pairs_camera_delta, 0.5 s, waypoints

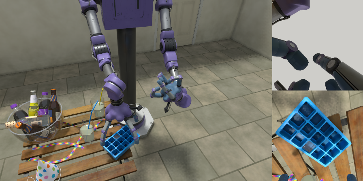R -82 216 957, 6 87 49, -70 39 -60, 195, tips 0 -118 174, 119 0 174, 0 119 174, -119 0 174. L 123 -43 929, -62 -39 -68, 20 76 -62, 15, tips 0 0 179, 35 0 132, 0 -34 132, -34 0 132. Camera 867, 0 -78 -63

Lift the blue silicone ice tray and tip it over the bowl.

R: position x=+0 y=+19 z=+5 rotation rx=+2.3 ry=-0.5 rz=+0.5 thumb thumb_x=+0 thumb_y=+0 thumb_z=+0 index index_x=+0 index_y=+0 index_z=+0 middle middle_x=+0 middle_y=+0 middle_z=+0 ring ring_x=+0 ring_y=+0 ring_z=+0 | L: position x=+0 y=+0 z=+0 rotation rx=+0.1 ry=+0.0 rz=-0.2 grip=+1 thumb thumb_x=+0 thumb_y=+0 thumb_z=+0 index index_x=+0 index_y=+0 index_z=+0 middle middle_x=+0 middle_y=-1 middle_z=+1 ring ring_x=+0 ring_y=+0 ring_z=+0
